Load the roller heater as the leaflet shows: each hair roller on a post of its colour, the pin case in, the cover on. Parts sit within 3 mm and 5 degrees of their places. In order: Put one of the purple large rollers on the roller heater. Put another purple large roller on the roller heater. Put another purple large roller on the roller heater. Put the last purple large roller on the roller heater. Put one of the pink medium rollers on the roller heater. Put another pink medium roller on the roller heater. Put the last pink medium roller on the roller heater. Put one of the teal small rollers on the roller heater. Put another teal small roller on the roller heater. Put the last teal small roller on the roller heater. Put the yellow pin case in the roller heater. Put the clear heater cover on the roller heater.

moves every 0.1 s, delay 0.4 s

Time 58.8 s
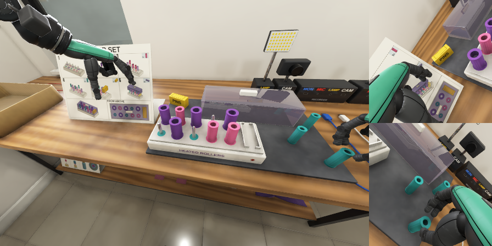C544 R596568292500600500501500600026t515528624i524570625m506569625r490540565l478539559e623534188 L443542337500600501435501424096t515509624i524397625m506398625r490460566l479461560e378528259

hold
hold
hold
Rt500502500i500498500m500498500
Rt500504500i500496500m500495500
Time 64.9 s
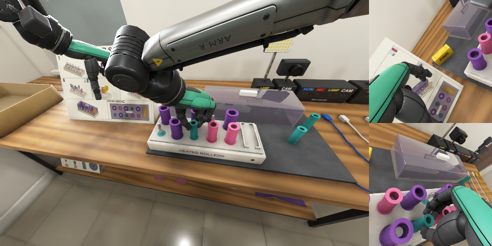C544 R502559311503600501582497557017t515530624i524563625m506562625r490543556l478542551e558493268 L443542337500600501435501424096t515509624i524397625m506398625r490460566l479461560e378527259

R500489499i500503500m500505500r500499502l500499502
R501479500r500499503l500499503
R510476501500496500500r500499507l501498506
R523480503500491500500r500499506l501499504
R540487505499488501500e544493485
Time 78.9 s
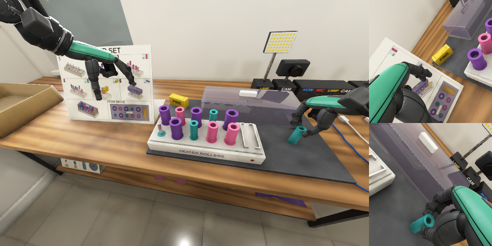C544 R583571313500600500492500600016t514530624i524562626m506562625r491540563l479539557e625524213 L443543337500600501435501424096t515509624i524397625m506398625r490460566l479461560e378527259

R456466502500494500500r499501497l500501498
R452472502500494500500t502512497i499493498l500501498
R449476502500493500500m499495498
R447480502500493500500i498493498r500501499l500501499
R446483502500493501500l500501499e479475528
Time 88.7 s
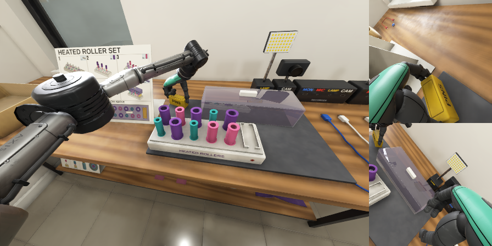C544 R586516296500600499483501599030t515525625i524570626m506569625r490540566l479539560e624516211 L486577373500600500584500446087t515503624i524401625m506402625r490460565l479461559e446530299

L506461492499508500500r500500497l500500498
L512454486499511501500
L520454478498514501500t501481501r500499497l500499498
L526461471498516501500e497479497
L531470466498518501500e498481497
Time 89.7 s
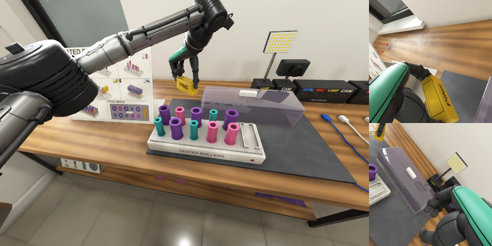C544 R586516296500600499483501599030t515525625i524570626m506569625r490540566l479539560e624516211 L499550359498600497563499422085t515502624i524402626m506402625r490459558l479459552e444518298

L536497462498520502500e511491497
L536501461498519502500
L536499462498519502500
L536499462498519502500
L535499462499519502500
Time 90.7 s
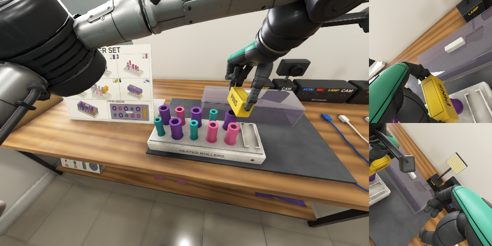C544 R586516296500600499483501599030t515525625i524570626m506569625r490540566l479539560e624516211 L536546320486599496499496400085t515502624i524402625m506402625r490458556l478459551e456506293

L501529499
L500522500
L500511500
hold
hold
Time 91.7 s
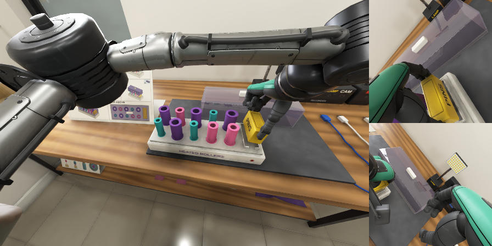C544 R586517296500600499483501599030t515525625i524570626m506569625r490540566l479539560e624516211 L545560311484599498481495402085t515502624i524402625m506402625r490458556l478459551e462511294

L499505500
L500504500
L501503500
L502502501
L502501502t499481501e502498499
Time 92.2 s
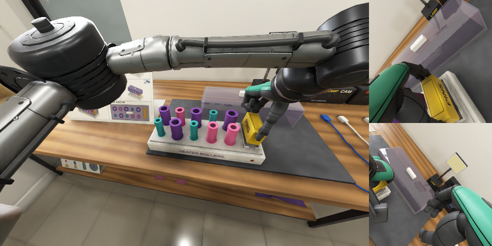C544 R586517296500600499483501599030t515525625i524570626m506569625r490540566l479539560e624516211 L544561311484599497481494402085t516502624i524402625m506402625r490457556l478459551e462512295

L500501501500500496500e493497501
L496502499501500491500e483503505
L493504499502500488500e476507507
L493505499502500489500e477507506
L496503499501500493500e486503503
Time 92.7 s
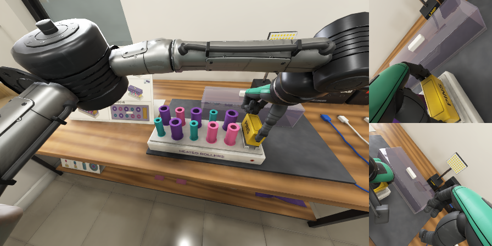C544 R586517296500600499483501599030t515525625i524570626m506569625r490540566l479539560e624516211 L545563312484599497480494402085t516502624i524402625m506403625r490457556l478459551e462512294

L499501499
hold
hold
hold
hold
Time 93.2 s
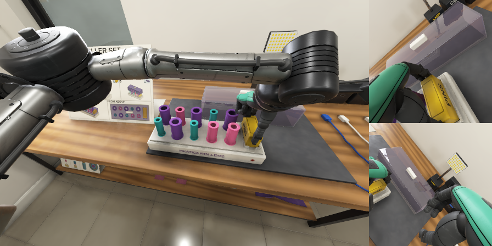C544 R586516296500600499483501599030t515525625i524570626m506569625r490540566l479539560e624516211 L543565311500600500480500402085t515502624i524402625m506402625r490457556l478459551e453514297

L499500500
hold
L500500500
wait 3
R496504509501503500500 Lt500490501i500505501m500505500
R491510519501506500500 L500499500t501500500i500501500m500501500
R484516530500507500500 Lt500501500i500499500m500499500
R480520538500508500500 Lt500501500i500498500m500498500
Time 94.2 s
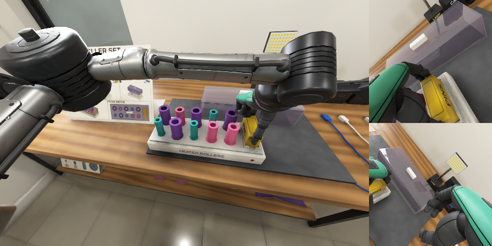C544 R586516296500600499483501599030t515525625i524570626m506569625r490540566l479539560e624516211 L543565311500600499480499402085t515502624i524402625m506402625r490457556l478459551e453514297

R478523543500508500500 Lt500501500i500497500m500497500
R478524544501508500500 L499498500t500502500i500497500m500497500
R478524545501508500500 L496490500t500504500m500497500r500502503l500501503
R477525545501508500500 L491480501r500503504
R477525544501508500500 L478472503r500502507l501502506
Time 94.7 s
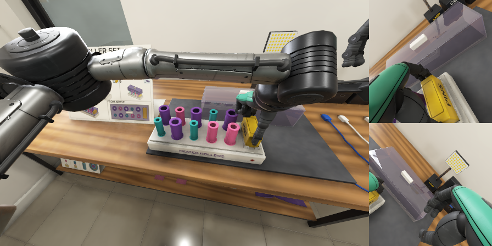C544 R579524310500600499494501600030t515525625i524570626m506569625r490540566l479539560e622513219 L543565311500600499480499402090t515505624i524400625m506401625r490457556l478459551e453514297

R477526544501508500500e479493535 L465470506l501501504
R478525544501508500500 L455473508r500501503l500500502
R478525542501508500500 L451479509t500499500r500500502l500500502e453495495
R480525538501508500500 L449484509r500500502e449496491
R484523533501507500500 L448487509r500500502
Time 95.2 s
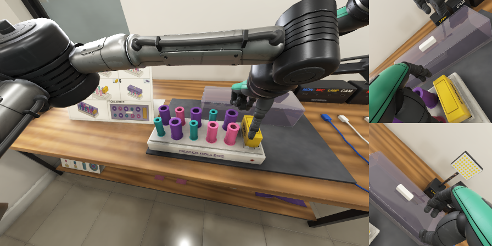C544 R568537332500600499508501600030t515525625i524570626m506569625r490540566l479539560e614509238 L537556312500600500480500402096t515509624i524397625m506397625r490460562l478460555e448512297

R488517524502506500500 L447488509r500500502l501500502
R493515514501505500500 L447492508
R497508507501503500500 L447492509
L447494509e455508476
L447495509e456508472
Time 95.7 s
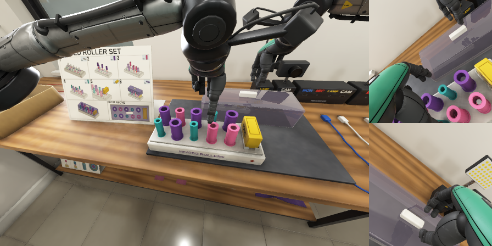C544 R558550352500600499521501598030t515525625i524570626m506569625r490540566l479539560e601508255 L511547317501600500480500402096t515508624i524397625m506397625r490460565l478461558e424510293

L446495509
L446495510
L446497509
R500500500 L447498509
L448498509
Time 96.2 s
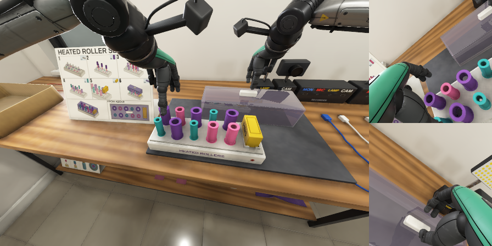C544 R557553355500600500524500597030t515525625i524570626m506569625r490540566l479539560e598509259 L484544322500600499480499402096t515508624i524397625m506397625r490460566l479461560e399515282

L452499509501499501500
L458499507
L469500505
L479499504
L489500502
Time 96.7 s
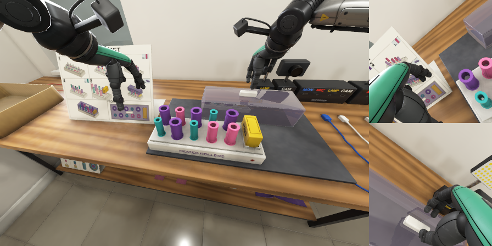C544 R557553355500600500524500597030t515525625i524570626m506569625r490540566l479539560e598509258 L456542326500600499480500402096t515508624i524397625m506397625r490460566l479461560e382522265

hold
hold
hold
hold
hold
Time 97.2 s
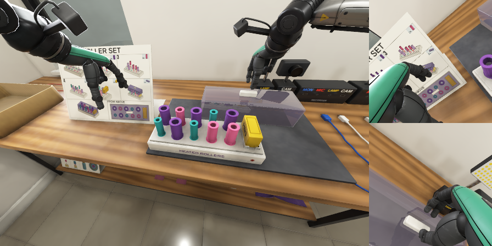C544 R557553355500600500524500597030t515525625i524570626m506569625r490540566l479539560e598509259 L444542329500600500481500402096t515508624i524397625m506397625r490460566l479461560e377526256

L501499499
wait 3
R500504499500499499500
R499509498
R499513498500499500500
R500514499
R501514499
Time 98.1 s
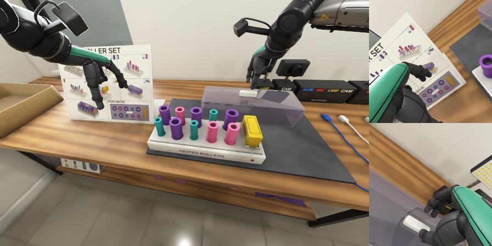C544 R557553355500600500524500597030t515525625i524570626m506569625r490540566l479539560e598509259 L444542328500600500481500402096t515508624i524397625m506397625r490460566l479461560e377526256

R500513500
R500510500
R499507500
hold
hold
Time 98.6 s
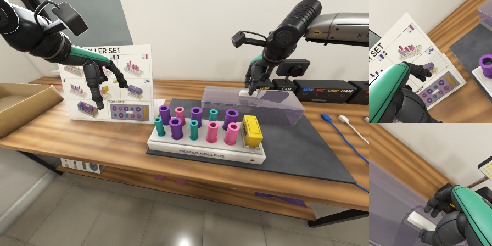C544 R557559354500600500523500597030t515525625i524570626m506569625r490540566l479539560e600512258 L444542328500600500481500402096t515508624i524397625m506397625r490460566l479461560e377526256

hold
Rt500507500i499493500m500495500
hold
Rt500507500i500493500m500495500
Rt500506500i500493500m500495500
Rt500506500i500493500m500495500
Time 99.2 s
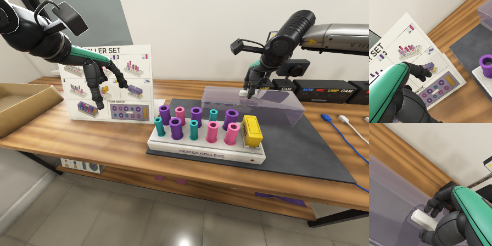C544 R557562354500600500523500597030t515525625i524570626m506569625r490540566l479539560e600513259 L444542328500600500481500402096t515508624i524397625m506397625r490460566l479461560e377526256

Rt500501499i500498499m500495500
R500500499t500507498i499494498m500498499
Rt501515495i498491497m500495497r500500497l500501498
Rt502523492i498488496m500492495l501500497
Rt502523492i498487496m500491496r500500497l501500497
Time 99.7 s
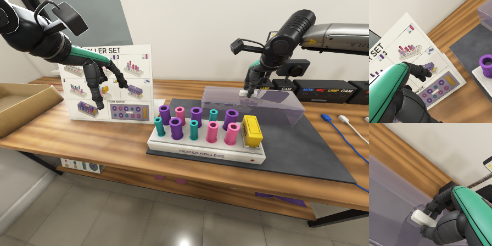C544 R557562354500600500523500597015t515532626i524562627m506562626r490540566l479539560e600513259 L444542328500600500481500402096t515508624i524397625m506397625r490460566l479461560e377526256

Ri498487495r500500497l501501498
Rr500500497l501500498
R500495500r500500497l500500498
R500486500r500500497l500500498
R499474499
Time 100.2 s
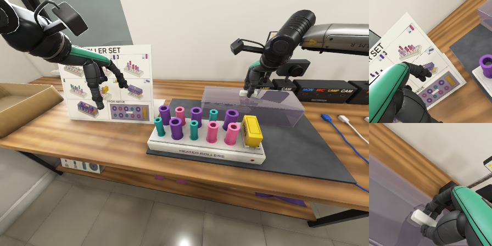C544 R557562354500600500523500597012t515533625i524561626m506561625r490540563l479539557e600513259 L444542328500600500481500402096t515508624i524397625m506397625r490460566l479461560e377526256

R498464497r500501497l500501498
R494458494
R489457491
R482461486500499500500t504522492m499490496r499501499l500501498
R476466481
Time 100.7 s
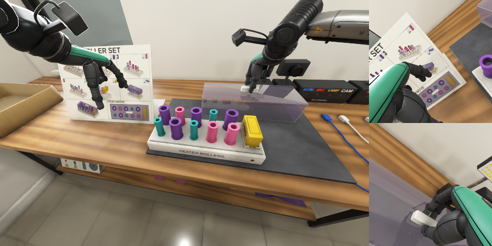C544 R556556354500600500523500597012t514533625i524560626m507561625r491540559l479540554e599511258 L444542328500600500481500402096t515508624i524397625m506397625r490460566l479461560e377526256

R471472477
R469478475499499499500r500501499e492484497
R467484473e492485497
R465488472500499500500e492487498
R465491472e492489499
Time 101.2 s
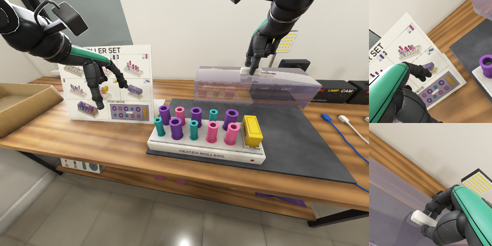C544 R548536347500600501522499597012t515533625i524560626m506561625r490542557l478541551e597504257 L444542328500600500481500402096t515508624i524397625m506397625r490460566l479461560e377526256

R465494472500499500500e490490501
R465497472e488490502
R465499472499499500500e487490502
R467500474
R471501477
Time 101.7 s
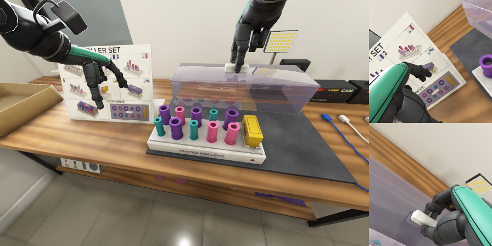C544 R531530334500600501521499598012t515533625i524560626m506561625r490542556l478541551e593497256 L444542328500600500481500402096t515508624i524397625m506397625r490460566l479461560e377526256

R477501481500499500500
R483501486
R490500491
R495500496
hold
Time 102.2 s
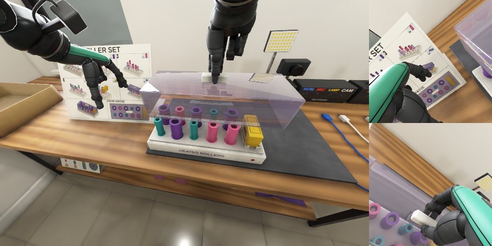C544 R514530320501600500520500598012t515533625i524560626m506561625r490542556l478541551e586492257 L444542328500600500481500402096t515508624i524397625m506397625r490460566l479461560e377525256

hold
hold
R500501500
R500504500500501500500
R500509500
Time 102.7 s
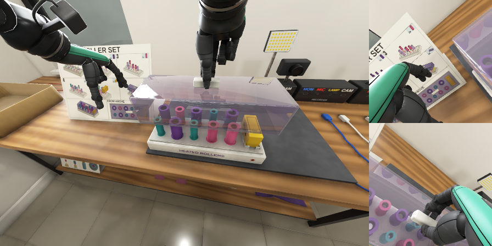C544 R510530317501600500519500598012t515533625i524560626m506561625r490542556l478541551e584491258 L444542328500600500481500402096t515508624i524397625m506397625r490460566l479461560e377525256

R500513500
R500519500
R500522500
R500523500
R499522499
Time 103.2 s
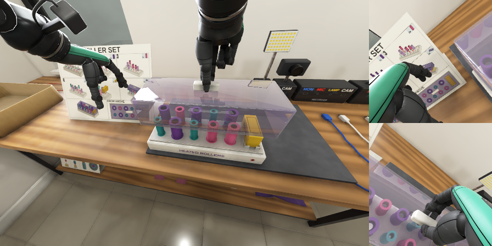C544 R510533317501600500520500598012t515533625i524560626m506561625r490542556l478541551e584491258 L444542328500600500481500402096t515508624i524397625m506397625r490460566l479461560e377525256

R499517499
R500512499
R500506500
hold
R500498499
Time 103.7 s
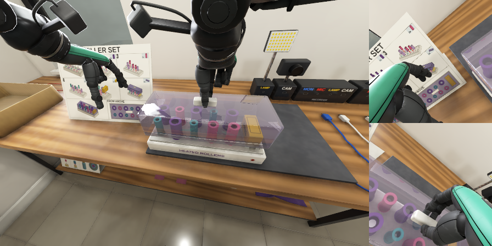C544 R510545317501600500520500598012t515533625i524560626m506561625r490542556l478541551e585495260 L444542328500600500481500402096t515508624i524397625m506397625r490460566l479461560e377525256

Rt505522492m499490495r500501500
hold
hold
hold
Rt503522492m500492497
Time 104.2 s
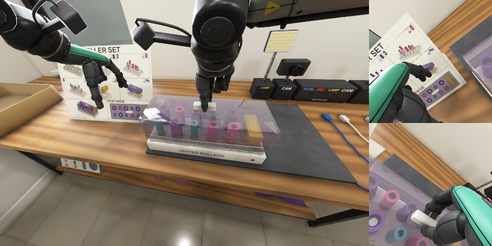C544 R510548317501600500520500598012t515533625i524560626m506561625r490542556l478541551e585496261 L444542328500600500481500402096t515508624i524397625m506397625r490460566l479461560e377525256

hold
hold
R501499499500498500500
R501499499499496501500
R501500499499496502500
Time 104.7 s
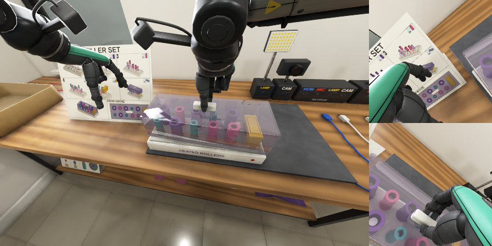C544 R510547317501600500520500598012t517533625i524561626m506560625r490543556l478541551e585496261 L444542328500600500481500402096t515508624i524397625m506397625r490460566l479461560e377525256

R501502500499496502500
R500504500
R500504499
R500504499t502522492m500491496
R500504500e500498499
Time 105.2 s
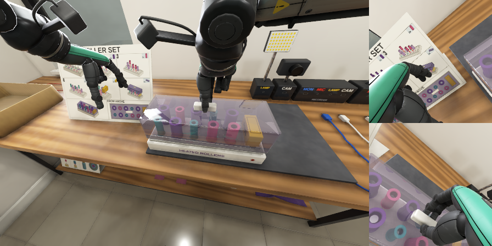C544 R510548317499600499515501599012t516533625i524561626m506560625r490543556l478541551e587497261 L444542328500600500481500402096t515508624i524397625m506397625r490460566l479461560e377525256

R500504500
R500503499
hold
hold
hold
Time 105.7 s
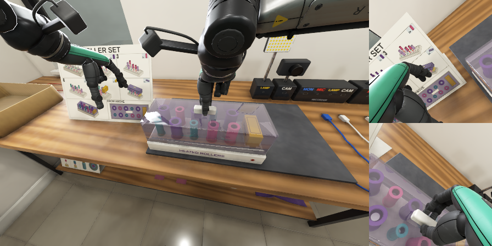C544 R510551317498600499514502599012t516533625i524561626m506560625r490543556l478541551e588498261 L444542328500600500481500402096t515508624i524397625m506397625r490460566l479461560e377526256

R500500500t501512497i499494498m500496498
Rt499500500i500499500m500499500
Rt500499500i500501500m500501500
Rt500499500i500502500m500502500
Rt500499500i500502500m500502500
R500500499t500498500i500503500m500503500
Rt500493499i500507499m500507500r500498503l500500502
Rt499494499i499505499m500505500r500497504l500499503
Rt499497499r500498506l501498506
Rl500499503
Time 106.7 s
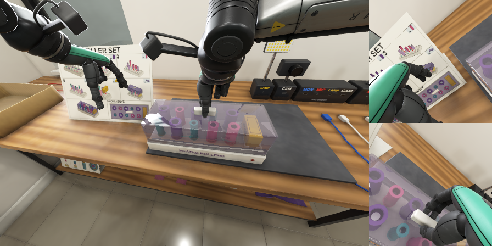C544 R510552317499600499514502599018t516530625i525563626m506563625r490543556l478541551e588498261 L444542328500600500481500402096t515508624i524397625m506397625r490460566l479461560e377526256

R502494499r500500503
R506485497r500500502l500500502
R512474493r500500502
R520465489r500500502
R524462487r500500502l500500502
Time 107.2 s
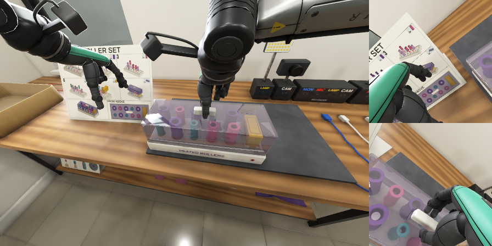C544 R510552317499600499514502599028t515525624i524569625m506568625r490541562l478540556e588498261 L444542328500600500481500402096t515508624i524397625m506397625r490460566l479461560e377526256

R524466486
R520473488
R515480492
R510488496l501499501
R504495498
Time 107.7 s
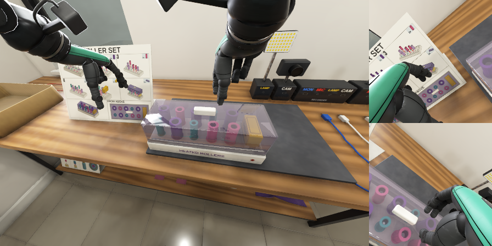C544 R519537313498600499514501599028t515525624i524569625m506568625r490540565l478540558e594496254 L444542328500600500481500402096t515508624i524397625m506397625r490460566l479461560e377526256

hold
hold
hold
hold
hold
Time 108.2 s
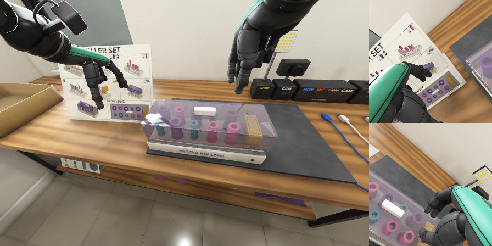C544 R525529310498600499514501599028t515525624i524569625m506568625r490540566l479539560e599495249 L444542328500600500481500402096t515508624i524397625m506397625r490460566l479461560e377526256

hold
hold
hold
hold
hold
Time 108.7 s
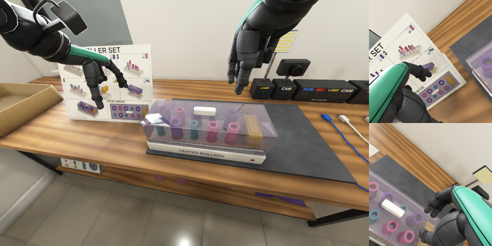C544 R525529310499600499514502599028t515525624i524569625m506568625r490540566l479539560e599495249 L444542328500600500481500402096t515508624i524397625m506397625r490460566l479461560e377526256

hold
hold
hold
hold
hold
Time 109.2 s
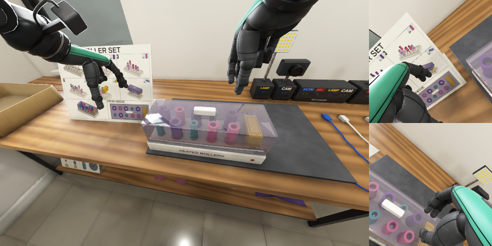C544 R525529310499600499514502599028t515525624i524569625m506568625r490540566l479539560e599495249 L444542328500600500481500402096t515508624i524397625m506397625r490460566l479461560e377526256

done
